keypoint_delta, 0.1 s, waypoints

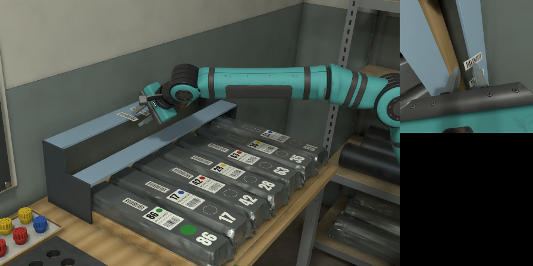R -150 585 1314, -60 67 43, -55 -74 39, 30. Camera 782, 2 43 90, 100 -5 0

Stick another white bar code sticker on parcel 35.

R489509503489489506493485503
